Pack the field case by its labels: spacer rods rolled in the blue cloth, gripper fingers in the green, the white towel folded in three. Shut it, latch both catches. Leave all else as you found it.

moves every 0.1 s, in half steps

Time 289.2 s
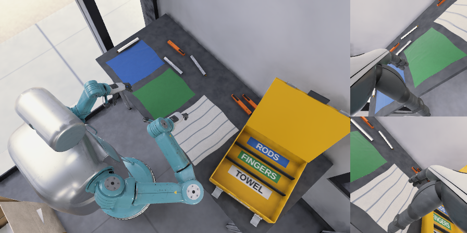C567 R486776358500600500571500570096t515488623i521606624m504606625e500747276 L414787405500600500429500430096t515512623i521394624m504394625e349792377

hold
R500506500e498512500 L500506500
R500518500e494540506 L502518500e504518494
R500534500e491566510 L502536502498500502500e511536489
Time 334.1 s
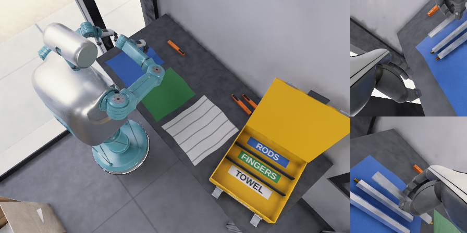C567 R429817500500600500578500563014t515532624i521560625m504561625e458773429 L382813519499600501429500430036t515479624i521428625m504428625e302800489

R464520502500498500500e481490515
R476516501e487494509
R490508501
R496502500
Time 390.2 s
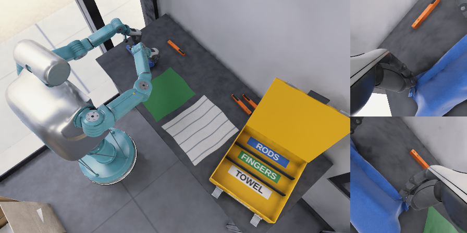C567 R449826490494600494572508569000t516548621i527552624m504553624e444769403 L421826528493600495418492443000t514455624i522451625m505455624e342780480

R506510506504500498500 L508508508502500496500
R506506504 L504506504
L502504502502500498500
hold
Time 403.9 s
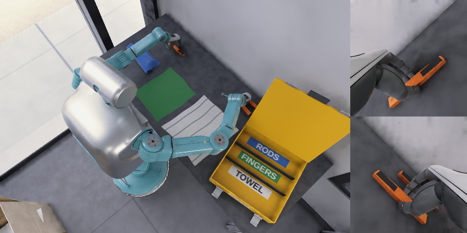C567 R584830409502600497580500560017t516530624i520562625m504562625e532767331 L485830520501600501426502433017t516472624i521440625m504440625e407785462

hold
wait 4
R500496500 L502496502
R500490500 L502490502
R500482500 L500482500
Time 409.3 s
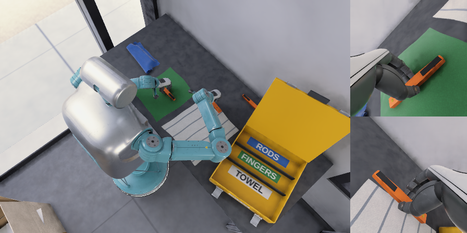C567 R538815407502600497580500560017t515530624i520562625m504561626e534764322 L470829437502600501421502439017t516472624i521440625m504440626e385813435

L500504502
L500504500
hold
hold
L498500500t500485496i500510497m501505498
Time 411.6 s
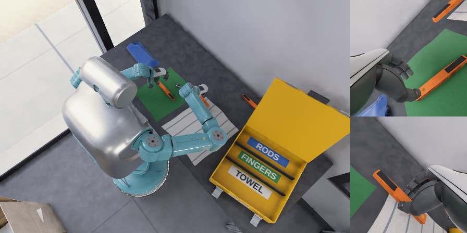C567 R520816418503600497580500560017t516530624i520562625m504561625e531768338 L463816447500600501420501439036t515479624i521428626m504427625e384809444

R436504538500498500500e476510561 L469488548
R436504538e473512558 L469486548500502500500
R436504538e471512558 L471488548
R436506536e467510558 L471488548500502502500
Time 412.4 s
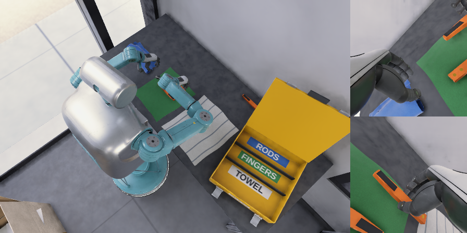C567 R493819434503600497579500561017t516530624i520562625m504561625e517774362 L449812470500600500419500441036t515479624i521428626m504427625e369802453

R446522531t500515495i500492498 L462496560
R450522529 L465496556500502500500
R457518524e466504530 L469496548500502500500
R467514518 L476498537500502500500
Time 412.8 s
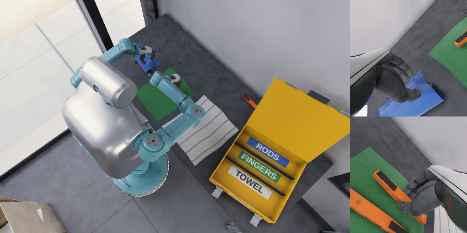C567 R482823440503600497579500561017t516530624i521562625m504561625e508776370 L442811482500600500418500443036t515479624i521428626m504427625e360798456

R477508513 L483498525
R490506505 L491500514
R498502502 L498500504
hold
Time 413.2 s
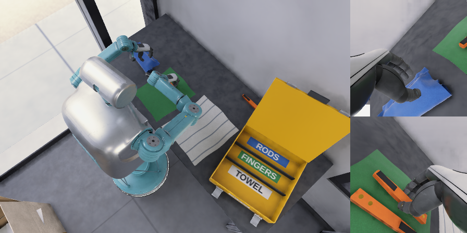C567 R479825442503600497579500561017t516530624i521562625m504561625e505777372 L440811485500600500418500443036t515479624i521428626m504427625e358797456

hold
hold
hold
R500506500500496500500
R500514498500492500500
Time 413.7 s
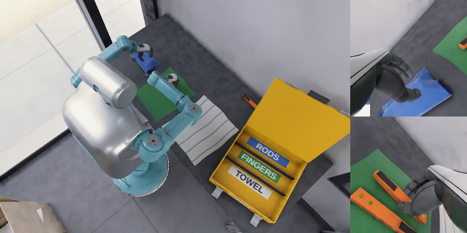C567 R479826442503600497578500562017t516530624i521562625m504561625e506777372 L440810485500600500418500443036t515479624i521428626m504427625e358797456

R500518498500490502500
R500516500500490502500
R500510500
hold
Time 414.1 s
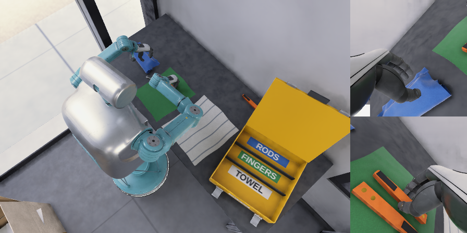C567 R479828442502600497575500567017t516530624i521562625m504561625e507778370 L440810485500600500418500443036t515479624i521428626m504427625e358797456

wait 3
R500502500
R500504500
R500504500
R500504500
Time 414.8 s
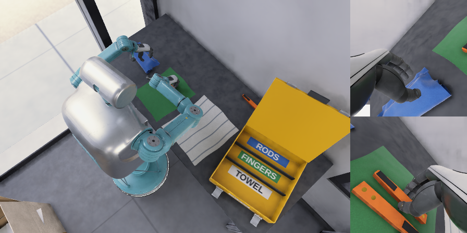C567 R479829442502600497575500567017t516530624i521562625m504561625e507778370 L440811485500600500418500443036t515479624i521428626m504427625e358797456

R500504500
hold
hold
R502500502t499511497i500493498m500495498
R504498504500500498500t500504499i500498499m500498499
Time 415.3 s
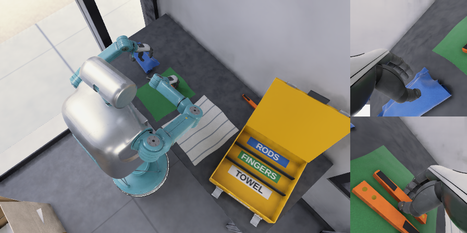C567 R479830442502600497575500567017t516530624i521562625m504561625e506778370 L440810485500600500418500443036t515479624i521428626m504427625e358797456

Rt500499500i500501500m500501500
Rt500499500i500502500m500501500
Rt500499500i500502500m500502500
Rt500498500i500502500m500502500
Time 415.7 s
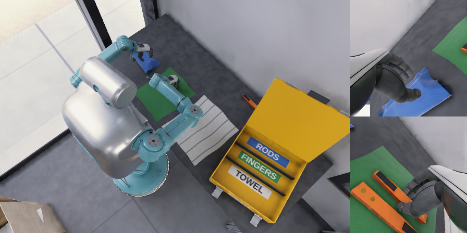C567 R480829442503600497575499567021t516528624i521564625m504563626e506778370 L440810485500600500418500443036t515479624i521428626m504427625e358797456

Rt500495500i500506500m500507500
Ri500505500
Rt500498500
hold
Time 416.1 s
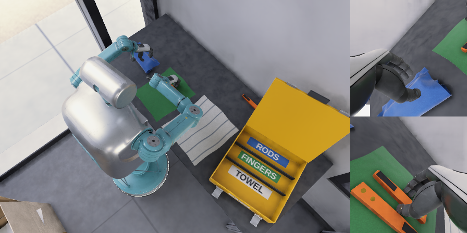C567 R480829442503600497575500567031t515523624i521569625m504569626e506778370 L440810485500600500418500443036t515479624i521428626m504427625e358797456

R500496500t500499500i500502500m500502500
R502484498
R504468498
R514456497500502502500
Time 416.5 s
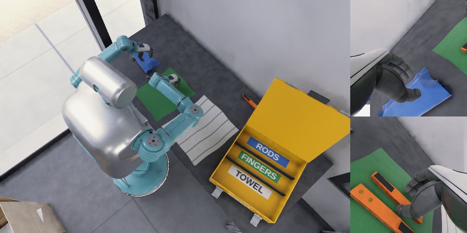C567 R480826442503600497575500567034t515523624i521571625m504571626e507777370 L440810485500600500418500443036t515479624i521428626m504427625e358797456

R528454494498502500500e526472496
R547464489
R563478484498500498500
R573486480498502498500
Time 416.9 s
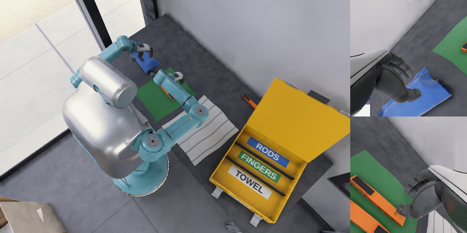C567 R490818440504600496575500566034t515523624i521571625m504571626e514772367 L440811485500600500418500443036t515479624i521428626m504427625e358797456

R577490480498502498500
R577492480
R577490480498500498500e534480460
R577490480498500496500e532478462
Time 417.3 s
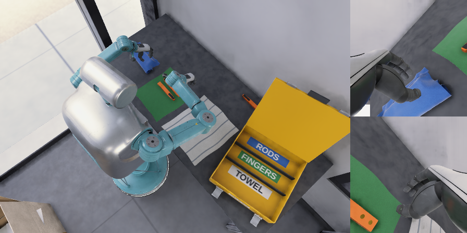C567 R506816435505600495576500565034t515523624i521571625m504571626e522769358 L440810485500600500418500443036t515479624i521428626m504427625e358797456

R577490480498502496500
R577492480498502498500
R577492480498502498500
R577490480498500498500
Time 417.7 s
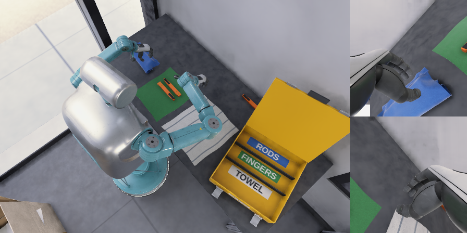C567 R523814431507600493576499564034t515523624i521571625m504571626e528766349 L440811485500600500418500443036t515479624i521428626m504427625e358797456

R577490480498500498500
R577492480498502496500e516482469
R577496482e514482473
R577500482498500496500
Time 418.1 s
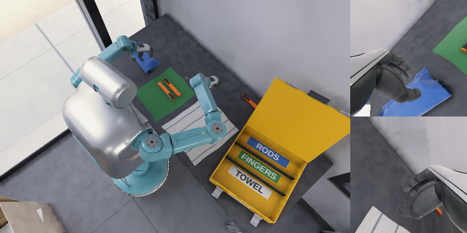C567 R540812427509599492577498564034t515523624i521571625m504571626e531763342 L440810485500600500418500443036t515479624i521428626m504427625e358797456

R577504482498500496500
R577504484
R577506482498502496500
R577506482
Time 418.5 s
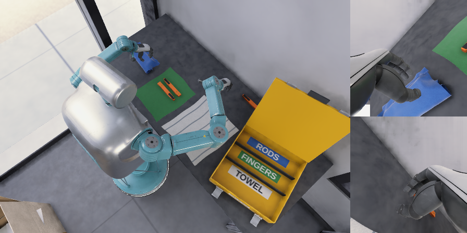C567 R557813423511599490577497564034t515523624i521571625m504571626e533762338 L440810485500600500418500443036t515479624i521428626m504427625e358797456

R577506484500500496500
R577506484500500496500
R577508484498500496500
R577508484498500494500e502492506
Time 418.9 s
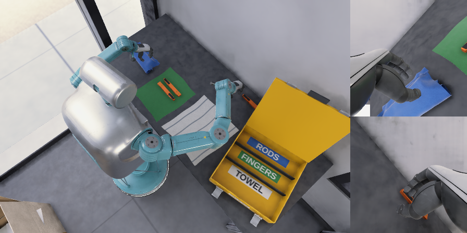C567 R574815419514598489577496564034t515523624i521571625m504571626e533762337 L440810485500600500418500443036t515479624i521428626m504427625e358797456

R577508484
R575512480500502496500
R569520480498502496500
R559528479
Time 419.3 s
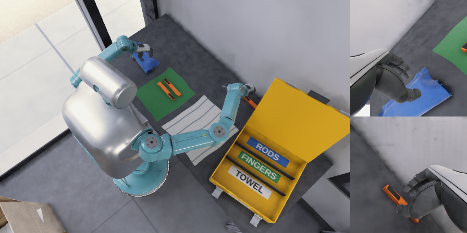C567 R590818415516598488577495563034t515523624i521571625m504572626e532761340 L440810485500600500418500443036t515479624i521428626m504427625e358797456

R545530483
R533526484
R523520489
R512512493
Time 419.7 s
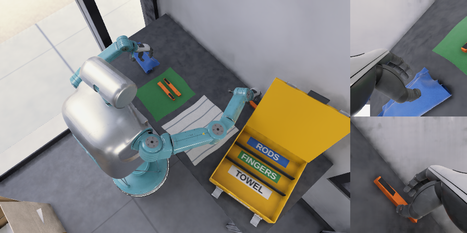C567 R598823411517598488577495563034t515523624i521571625m504572626e531763343 L440810485500600500418500443036t515479624i521428626m504427625e358797456

hold
hold
hold
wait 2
R502504500
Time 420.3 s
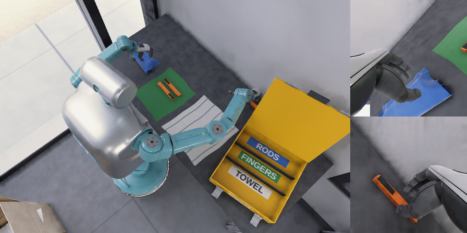C567 R598824411517598488577494563034t515523624i521571625m504572626e531764343 L440810485500600500418500443036t515479624i521428626m504427625e358797456

R504508500
R502512502
R502512500
R504510500
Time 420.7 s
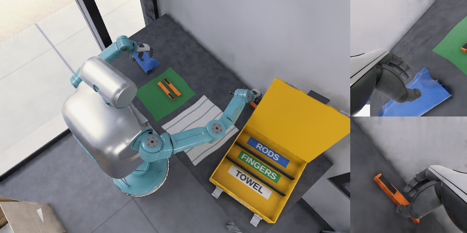C567 R599826411517598488577494563034t515523624i521571625m504572626e530765344 L440811485500600500418500443036t515479624i521428626m504427625e358797456

R504510498502498500500
R504510500
R504508498
R500506500
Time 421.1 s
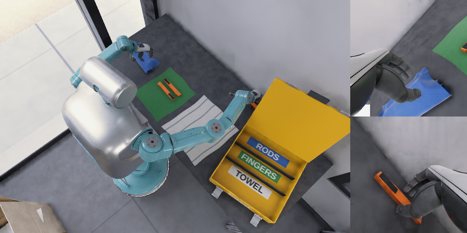C567 R600828411517598489577494564034t515523624i521571625m504572626e529765345 L440810485500600500418500443036t515479624i521428626m504427625e358797456

hold
hold
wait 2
R500502500
hold
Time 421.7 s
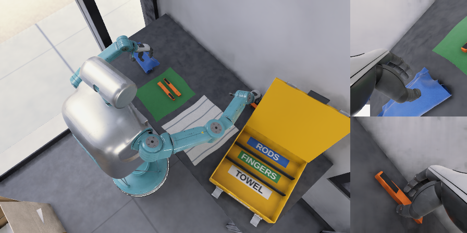C567 R600829411517598489577494564034t515523624i521571625m504572626e529766345 L440810485500600500418500443036t515479624i521428626m504427625e358797456

R500504500
R500504500498500498500
R500504500
R500504500
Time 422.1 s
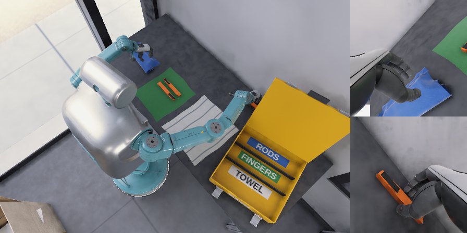C567 R600829411518598488577494564034t515523624i521571625m504572626e529766346 L440811485500600500418500443036t515479624i521428626m504427625e358797456

hold
hold
Rt500502500i500498500m500497500
Rt500505500i500495500m500494500
hold
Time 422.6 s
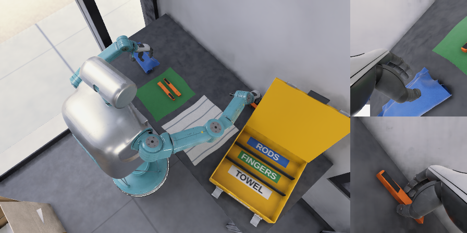C567 R600830411518598488577494564030t515524624i521569625m504569626e529766346 L440810485500600500418500443036t515479624i521428626m504427625e358797456

Rt500505500i500495500m500494500
Rt500504500i500495500m500494500
Rt500504500i500495500m500494499
Rt500501500i500495500m500499499
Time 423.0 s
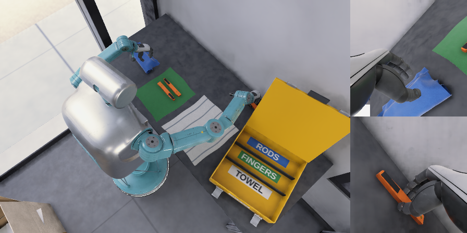C567 R600830411518598488577494564020t515528625i521563626m504563626e529766346 L440810485500600500418500443036t515479624i521428626m504427625e358797456

Ri500499500m500498499
Rt500507498i500497499m500497499
Rt501513496i500493497m500495498
Rt501517495i500490497m500494498
hold
Rm500493498
hold
Ri499491497
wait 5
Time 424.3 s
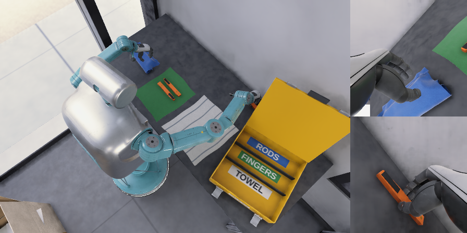C567 R600830411518598488577494564017t515529624i521562625m503561626e529766346 L440810485500600500418500443036t515479624i521428626m504427625e358797456

R496484502
R492466504500502502500
R477452509
R463448514e518474471
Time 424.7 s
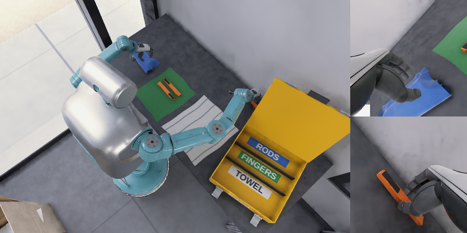C567 R598825411517598488577494563017t515529624i521562625m503561626e531764343 L440810485500600500418500443036t515479624i521428626m504427625e358797456

R449454521e513476475
R436464524
R429476522
R425484520
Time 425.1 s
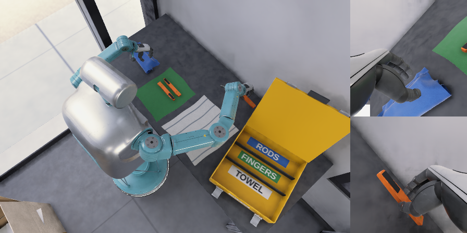C567 R584815417517598488577494563017t515529624i521562625m503561626e533760338 L440810485500600500418500443036t515479624i521428626m504427625e358797456

R423492518
R421494517
R421496515
R421496515e498500506
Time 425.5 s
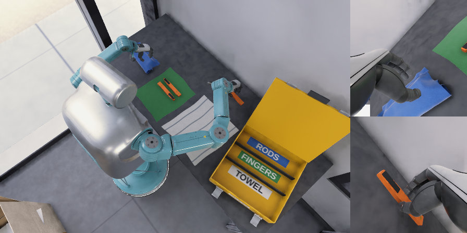C567 R568814420517598488577494563017t515529624i521562625m503561626e533762337 L440811485500600500418500443036t515479624i521428626m504427625e358797456

R421496517e495500512
R421494517e495502516
R421496515500500502500e493504520
R421496517e491504523
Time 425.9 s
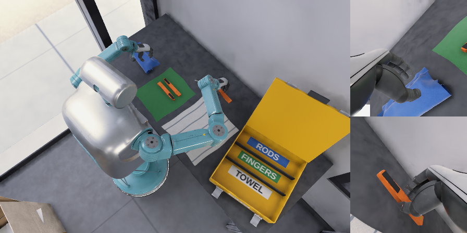C567 R550813424517598488577494563017t515529624i521562625m503561626e532762341 L440811485500600500418500443036t515479624i521428626m504427625e358797456

R421496517e488506527
R419496517e488508531
R421496517e486506535
R423498518
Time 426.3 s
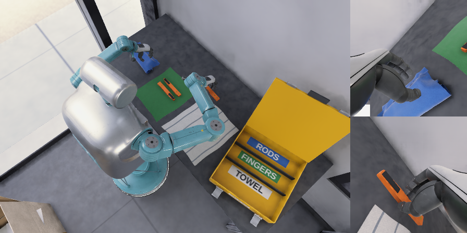C567 R533812428517598488577494563017t515529624i521562625m503561626e529764348 L440811485500600500418500443036t515479624i521428626m504427625e358797456

R423500520
R421504519
R421506521500498500500
R422506524
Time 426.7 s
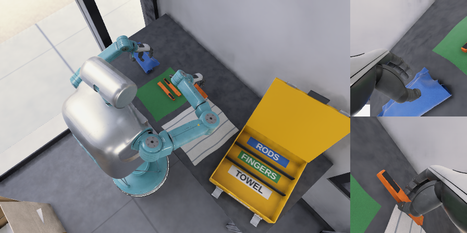C567 R516813432517598489577494564017t515529624i521562625m503561626e524766357 L440811485500600500418500443036t515479624i521428626m504427625e358797456

R422506524e465506548
R423508522e463504548
R423506522
R422508524
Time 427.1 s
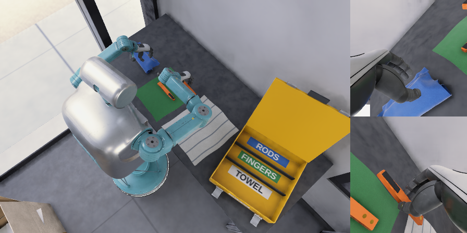C567 R499814437517598489577494564017t515529624i521562625m503561626e515768367 L440811485500600500418500443036t515479624i521428626m504427625e358797456

R424508524500498500500
R427512522
R437518516
R451524513
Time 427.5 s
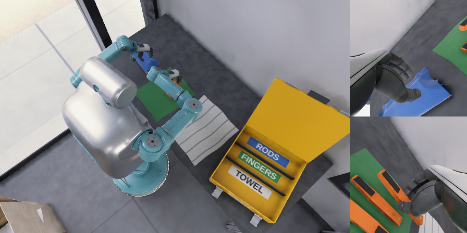C567 R485816441517598489576494564017t515529624i521562625m503561626e505771376 L440810485500600500418500443036t515479624i521428626m504427625e358797456

R465524510
R478520507
R488512503
hold
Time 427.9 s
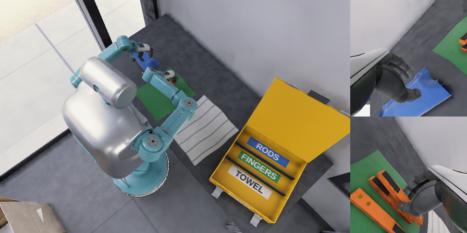C567 R478821443517598489576494564017t515529624i521562625m503561626e500774378 L440810485500600500418500443036t515479624i521428626m504427625e358797456

hold
hold
R502506500500498500500e504494500
R502512500500496500500t500515496i499490497m501494498
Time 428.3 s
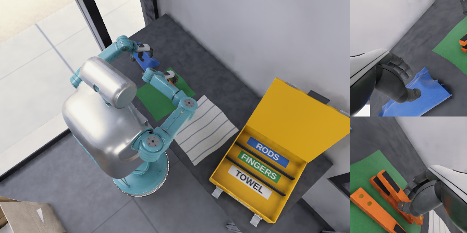C567 R478822443517598489576494565017t515529624i521562625m503561626e500773378 L440810485500600500418500443036t515479624i521428626m504427625e358797456

R502516500500494500500
R502516500500494500500
hold
R500502500
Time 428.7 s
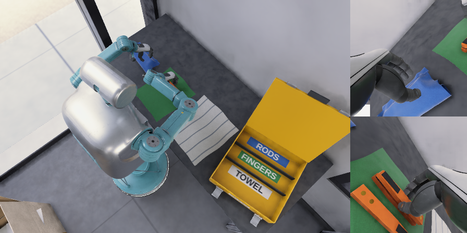C567 R479824444518598489574494567017t515529624i520561625m504561626e501774377 L440811485500600500418500443036t515479624i521428626m504427625e358797456

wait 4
R500502500
R500504500
R500504500
R500504500
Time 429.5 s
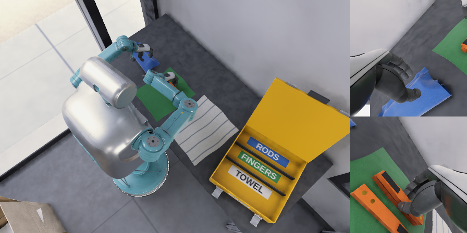C567 R479825444518598489574494567017t515529624i520561625m504561626e501774377 L440811485500600500418500443036t515479624i521428626m504427625e358797456

R498504500
R498504500
R500504500
hold
R500504500
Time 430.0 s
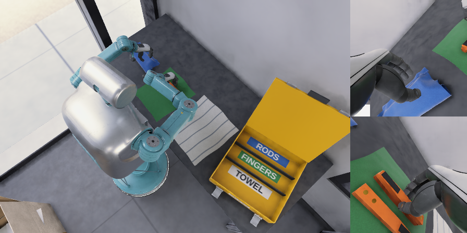C567 R478826444518598490574494567017t515529624i520561625m504561626e501775377 L440810485500600500418500443036t515479624i521428626m504427625e358797456

hold
R500500500
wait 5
Rt501512497i500493498m500496499
R502500498498502500500t500504499i500498499m500499499
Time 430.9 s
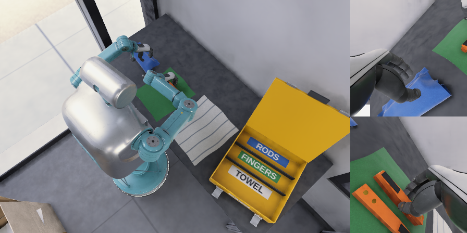C567 R478826444518598490574494567017t515529624i520561625m504561626e501775377 L440810485500600500418500443036t515479624i521428626m504427625e358797456

Rt500499500i500501500m500501500
R502500500500500500500t500499500i500501500m500501500
R500500500t500498500i500502500m500502500
Rt500498500i500502500m500502500
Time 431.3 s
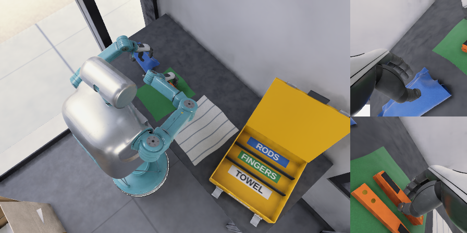C567 R479826443518598489574494567021t515527625i520563626m504563626e501775377 L440810485500600500418500443036t515479624i521428626m504427625e358797456

Rt500495500i500506500m500507500
Rt500491500i500511500m500511500
Rt500494500m500509499
hold
